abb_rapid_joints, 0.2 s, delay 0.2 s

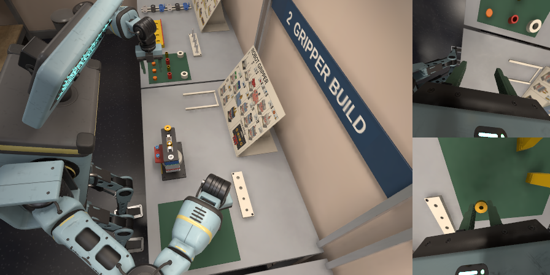R joints 105 52 -91 104 -96 85 -44, 487 -275 68, 0 0 -100, -99 -10 0, 27. L joints 127 89 -97 132 -84 96 -47, 328 398 170, 0 0 -100, 100 0 0, 64. Torso joints 449. Base. Camera 384 -565 971, 13 56 -82, 98 -18 3
T_ROB_R: MoveAbsJ [104.7,52.2,-90.7,104.1,-95.8,85.3,-43.6], vmax, fine, tool0;
T_ROB_R: g_MoveTo 26.7;
T_ROB_L: MoveAbsJ [127.4,89.4,-96.8,131.7,-83.8,96.2,-47.4], vmax, fine, tool0;
T_ROB_L: g_MoveTo 64.1;
Set_torso [449.4];
Set_base [0.0,0.0,0.0];

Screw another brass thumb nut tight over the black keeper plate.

T_ROB_R: MoveAbsJ [109.9,48.4,-90.1,111.8,-91.2,89.5,-64.3], vmax, fine, tool0;
T_ROB_R: g_MoveTo 1.0;
Set_base [0.0,-0.1,0.0];
